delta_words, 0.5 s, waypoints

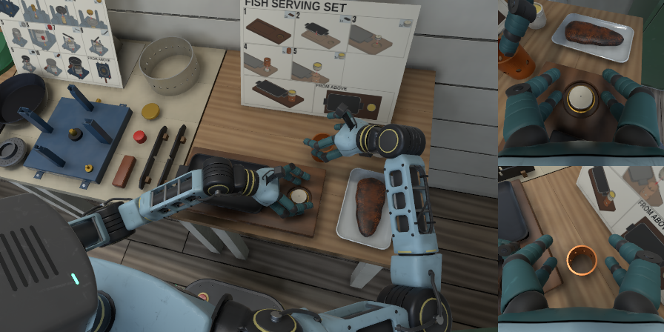R 72 771 453, -57 64 51, 67 1 74, 74, tips 19 -46 131, 19 45 131, -19 45 131, -19 -45 131. L 10 820 322, 81 59 2, 2 0 -100, 56, tips 19 36 131, 19 -36 131, -19 -37 131, -19 39 131. Base. Camera 872, -13 89 44, 99 14 0

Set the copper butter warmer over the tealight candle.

R left 5 down 36 away 7 open 1t500499500i500500500m500500500r500500500 L left 71 up 34 away 27 tipaway 0 open 28t500514500i500485500m500486500r500512500 B500500500
